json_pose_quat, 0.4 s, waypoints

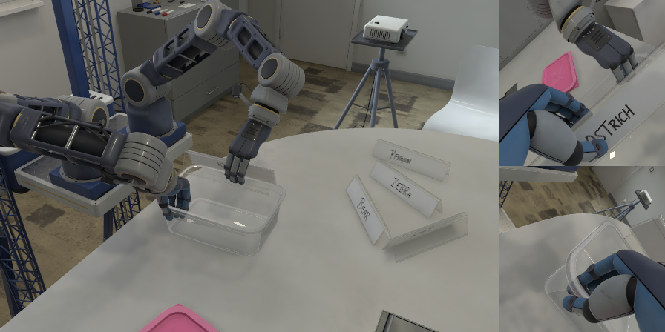R 605 -280 66, 1 -5 -100, -16 99 -5, 0, tips 13 31 104, 18 45 105, 4 44 106, -10 42 102. L 703 -177 144, -20 0 -98, -5 100 1, 26, tips 13 -18 105, 18 -57 105, 3 -58 105, -10 -57 102. Camera 1095 -845 663, -40 74 -55, 88 48 1
{"right": {"position": [0.605, -0.280, 0.066], "rotation": [0.003, -0.081, 0.996, -0.025], "gripper": 0.000, "thumb": [0.013, 0.031, 0.104], "index": [0.018, 0.045, 0.105], "middle": [0.004, 0.044, 0.106], "ring": [-0.010, 0.042, 0.102]}, "left": {"position": [0.703, -0.177, 0.144], "rotation": [0.100, 0.027, -0.995, -0.001], "gripper": 0.026, "thumb": [0.013, -0.018, 0.105], "index": [0.018, -0.057, 0.105], "middle": [0.003, -0.058, 0.105], "ring": [-0.010, -0.057, 0.102]}}

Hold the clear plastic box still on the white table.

{"right": {"rotation": [0.002, -0.080, 0.996, -0.029], "thumb": [0.013, 0.043, 0.101], "index": [0.017, 0.039, 0.103], "middle": [0.004, 0.038, 0.103], "ring": [-0.010, 0.039, 0.101]}, "left": {"position": [0.696, -0.190, 0.137], "rotation": [0.100, 0.024, -0.995, -0.002], "gripper": 0.012, "thumb": [0.014, -0.033, 0.101], "index": [0.018, -0.049, 0.103], "middle": [0.003, -0.053, 0.104], "ring": [-0.010, -0.054, 0.102]}}
